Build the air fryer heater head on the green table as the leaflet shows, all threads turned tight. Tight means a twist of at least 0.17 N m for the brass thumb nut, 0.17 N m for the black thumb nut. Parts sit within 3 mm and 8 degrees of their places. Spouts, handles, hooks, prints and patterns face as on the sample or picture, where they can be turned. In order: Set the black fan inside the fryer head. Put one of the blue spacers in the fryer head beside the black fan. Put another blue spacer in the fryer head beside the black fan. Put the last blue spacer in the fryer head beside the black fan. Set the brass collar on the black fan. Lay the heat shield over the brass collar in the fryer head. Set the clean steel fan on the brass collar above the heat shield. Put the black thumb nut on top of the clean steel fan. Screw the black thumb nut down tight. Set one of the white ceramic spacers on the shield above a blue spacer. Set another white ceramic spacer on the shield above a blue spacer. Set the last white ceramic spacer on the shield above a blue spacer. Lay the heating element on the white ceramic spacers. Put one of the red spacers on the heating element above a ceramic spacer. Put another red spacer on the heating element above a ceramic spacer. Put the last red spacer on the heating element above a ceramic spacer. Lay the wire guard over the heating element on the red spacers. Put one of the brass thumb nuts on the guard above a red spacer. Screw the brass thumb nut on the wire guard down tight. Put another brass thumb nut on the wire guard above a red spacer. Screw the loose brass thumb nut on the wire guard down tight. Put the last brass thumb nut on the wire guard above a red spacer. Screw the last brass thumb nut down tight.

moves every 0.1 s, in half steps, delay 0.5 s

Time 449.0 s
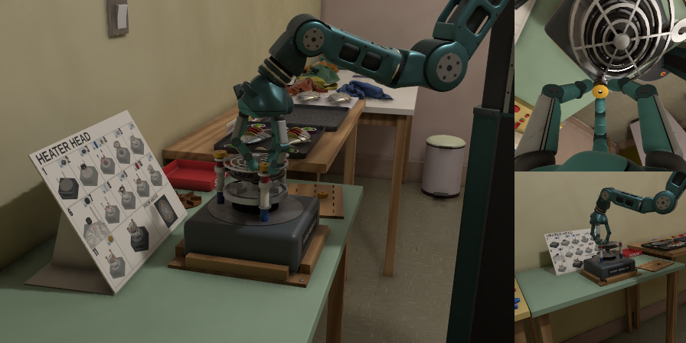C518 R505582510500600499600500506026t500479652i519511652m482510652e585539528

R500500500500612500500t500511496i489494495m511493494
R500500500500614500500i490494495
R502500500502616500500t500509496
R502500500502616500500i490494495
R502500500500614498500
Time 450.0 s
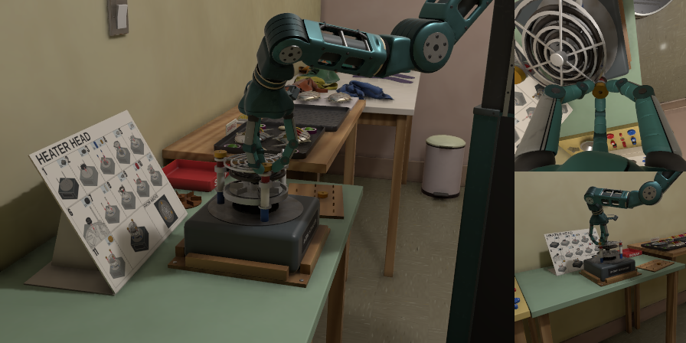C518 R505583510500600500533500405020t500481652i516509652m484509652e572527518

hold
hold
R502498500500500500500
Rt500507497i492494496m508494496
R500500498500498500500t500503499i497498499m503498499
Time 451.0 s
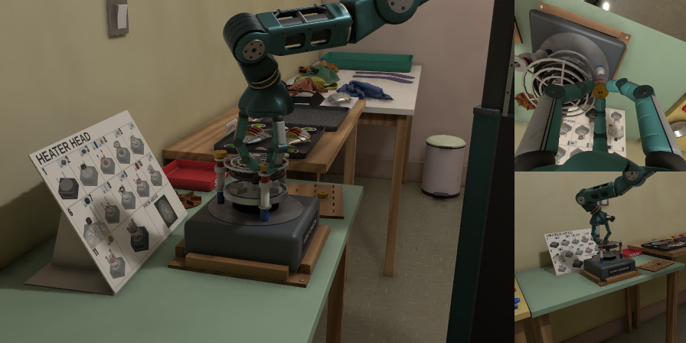C518 R505583510500600500451500413020t500481652i516509652m484509652e557508516

R502500500500392500500i502501500m498501500
R502500502500388500500i502501500m497502500
R502500502500388500500t500499500
R500500502500388500500t500499500i501501500
R500500502500388502500
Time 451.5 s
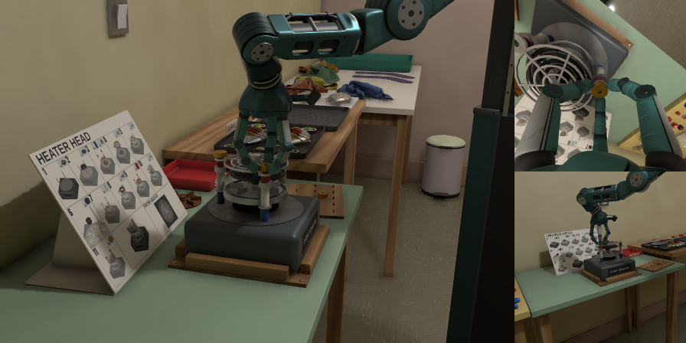C518 R505583510500600500481500402026t500478652i519511652m482510652e562515516

R500500502500390502500
R502500502500390500500
R500498502500394500500
R498500502500430502500
R498500500498472502500
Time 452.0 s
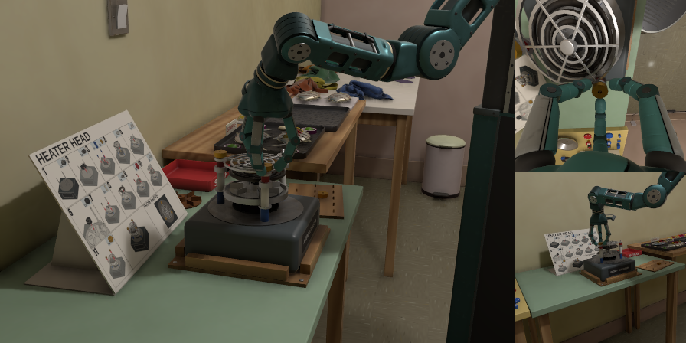C518 R505583510501600500574499433032t500476652i521512652m479512653e578532521

hold
hold
R502500500500502498500t500502500i499499500m502499500
R502500502500504498500t500504500i496498500m505497500
R500500502500506500500t500504500
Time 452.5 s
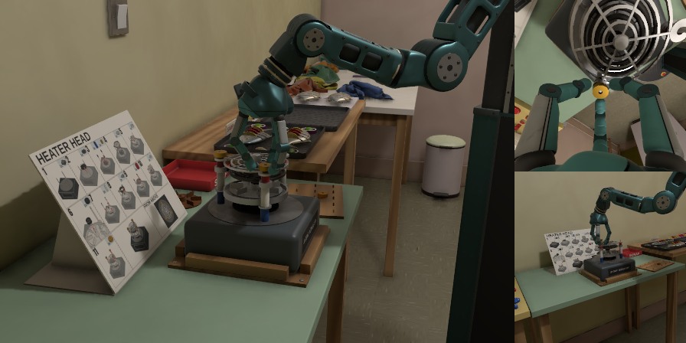C518 R505583510500600500600500507032t500475652i521512652m479512653e585539528

R500500500500506500500t500504500i496498500m505497500
R500500500502508500500t500504500i496498500m505497500
R500500500502516500500t500504500i499499500m501500499
R502500500500552500500t500502499i497498499m504498498
R502502500500590500500t500505497i492496496m509495495
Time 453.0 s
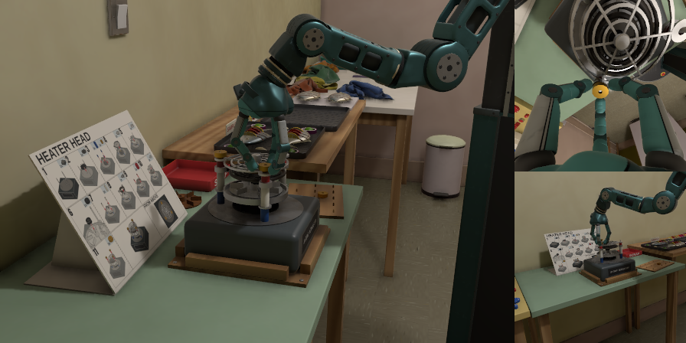C518 R505583510500600500600500506027t500478652i520511652m481511653e585539528

R500502500500610500500t500508496i489494494m513493494
R500500498500616500500t500509496i489494494m513492493
R500498498502616500500
R498498500502614500500
R498498500500614500500
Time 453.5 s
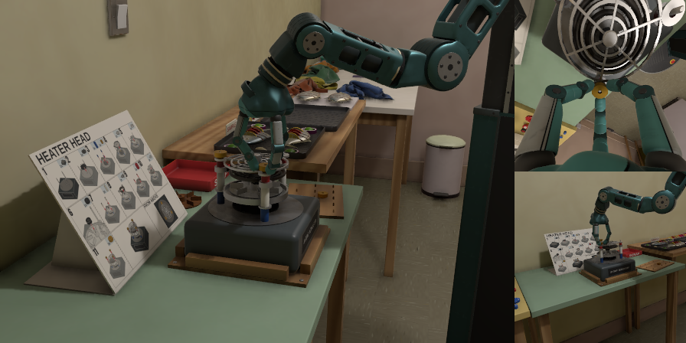C518 R505582510500600500599500487023t500480653i517510653m483510653e584538527

R500498500500612500500m512493494
R500498500500604500500
R498498500500596500500
R500498502500574500500
R500498502500538498500
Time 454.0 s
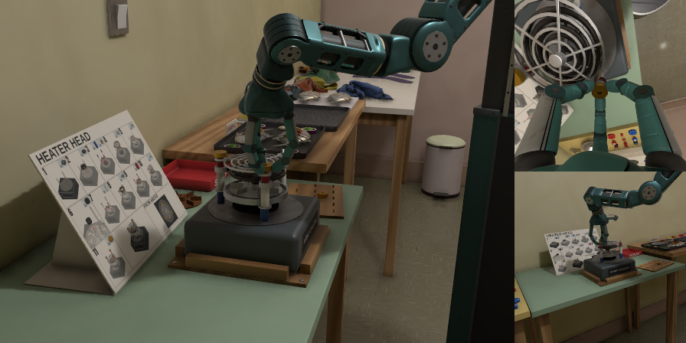C518 R505583510500600500531500405020t500481652i516509652m485509652e574529518

hold
R500498502500500500500t500507497i492495496m510494495
Rt500506497i493496497m508494496
Rm508495496
Rt500507497i492495496m509494495
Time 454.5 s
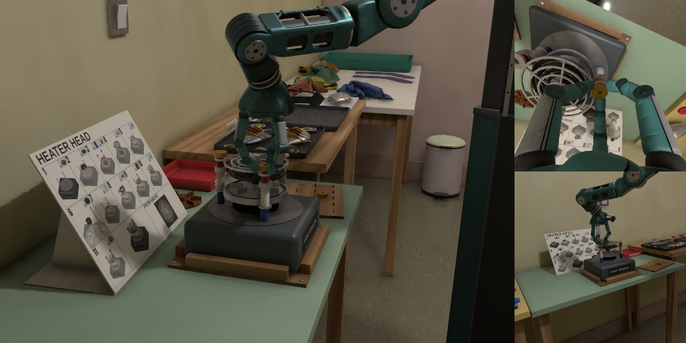C518 R505583510500600500452500412020t500481652i516509652m484509652e558510516

R500498500500498500500t500503499i496497498m505497498
R502498500500496500500t500500501i499500500m501500500
R502498500500490500500t500499500i501500500m499500500
R502500502500480500500t500499500i501501500m499501500
R500500500500454500500t500498499i502501499m498501499
R500500498500420500500t500497499i502501499m498501499
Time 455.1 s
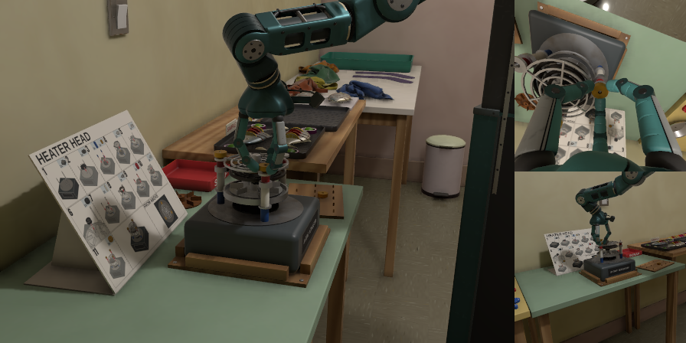C518 R505583510500600500451500413021t500481652i517510652m484509652e557507515

R500500500500398500500t500497500i503502500m497502500
R502502502500390500500t500498500i502501500m498501500
R502500500500388500500m497502500
R502500500500388502500i501501500m498501500
R502500502500388502500t500499500
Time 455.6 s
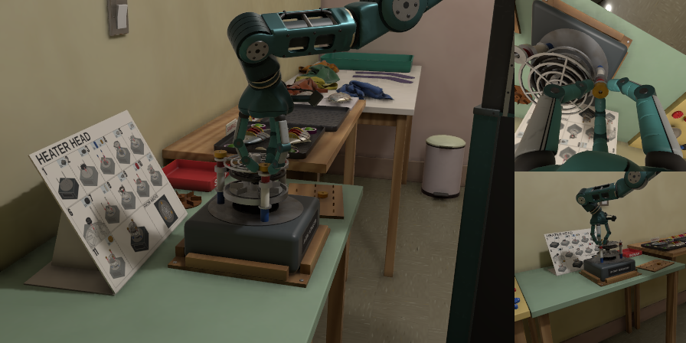C518 R505583510500600500467500406025t500479652i518511652m482510653e560513516

R502500502500390500500
R500500500500390500500
R498500502498388500500
R498500502498412502500
R498498502500456502500
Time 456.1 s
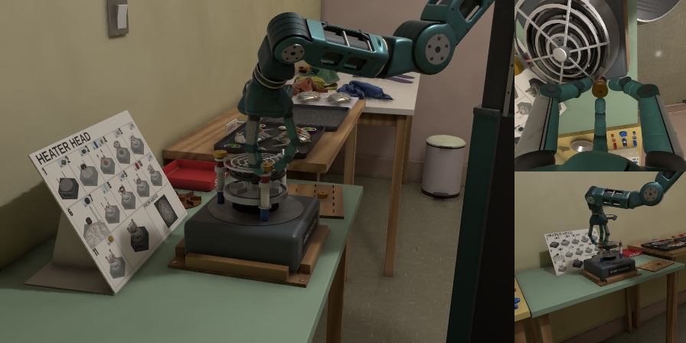C518 R505583510501600500560499420031t500476652i521512652m479512652e577531520

hold
hold
hold
R502500500500504500500t500504500i497498500m504498500
hold
